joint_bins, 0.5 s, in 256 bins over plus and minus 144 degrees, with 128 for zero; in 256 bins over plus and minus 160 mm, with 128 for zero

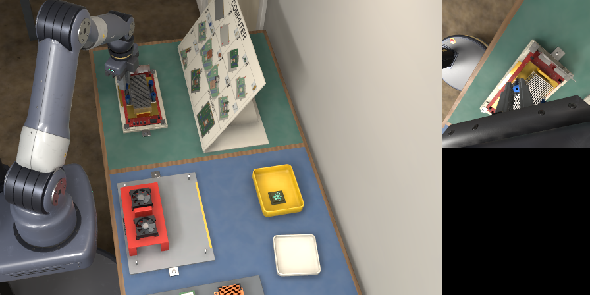R joints -60 44 82 0 54 -84, 302 424 878, 0 0 -100, 58 81 0, 14. Torso joints 484. Base. Camera 236 -845 2269, 17 57 -80, 98 -21 6

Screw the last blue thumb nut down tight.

128 128 127 128 128 184 25 128 128 128 128
